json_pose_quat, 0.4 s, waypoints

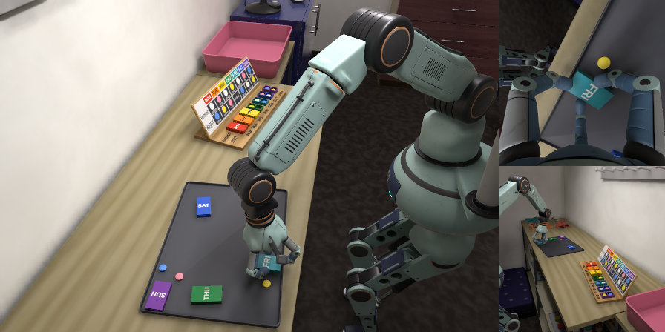R 362 403 27, -21 -1 -98, 98 7 -21, 37, tips 0 -23 132, 25 13 133, -25 12 133. Base. Camera 305 907 741, 17 -75 -64, -98 -22 0
{"arm": {"position": [0.362, 0.403, 0.027], "rotation": [0.073, -0.680, -0.726, 0.073], "gripper": 0.037, "thumb": [0.000, -0.023, 0.132], "index": [0.025, 0.013, 0.133], "middle": [-0.025, 0.012, 0.133]}, "base": [0.000, 0.000, 0.000]}

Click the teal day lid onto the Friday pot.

{"arm": {"position": [0.362, 0.403, 0.042], "gripper": 0.022, "index": [0.021, 0.012, 0.131], "middle": [-0.020, 0.011, 0.131]}}
